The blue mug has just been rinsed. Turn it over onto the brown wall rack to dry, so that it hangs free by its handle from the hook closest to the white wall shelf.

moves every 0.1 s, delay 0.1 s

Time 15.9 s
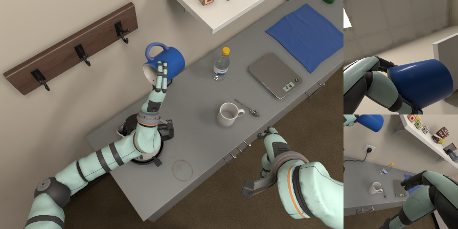C567 R551651288500600500513500599080t513490603i518589604m503590605e612621228 L490663353497486599471595513073t513503605i519415606m504419606e421693273

L478482520506496491500
L481491519503498495500
L486495514
L492498508
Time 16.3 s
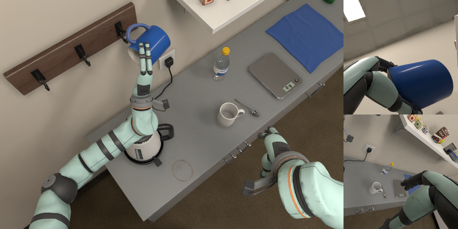C567 R552651288500600500513500599080t513490603i518589604m503590605e612621228 L481656362489478597484597520073t512503605i519415606m503419606e425691275

L496498502
hold
Lt503469501i498521502m500511500
hold
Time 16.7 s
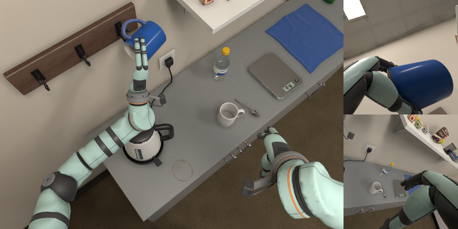C567 R551651288500600500513500599080t513490603i518589604m503590605e612621228 L479656364488479597485597520073t512503605i519415606m503419606e425690275

L499498499
hold
L499499499
L498501500501500499500
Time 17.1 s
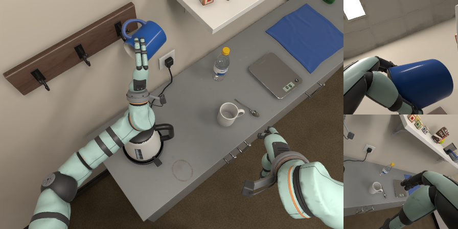C567 R551651288500600500513500599080t513490603i518589604m503590605e612621228 L479656365488479597485597519072t513503605i518417606m503420606e425690275

L495504501502499499500
L493508503502498499500
L492512505502499499500
L492513506
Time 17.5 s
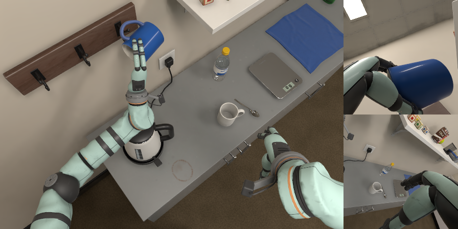C567 R551651288500600500513500599080t513490603i518589604m503590605e612621228 L477660366487477596486597521072t513503605i518417606m503420606e427690275

L492512506
L492511505
L493511504
L495510503
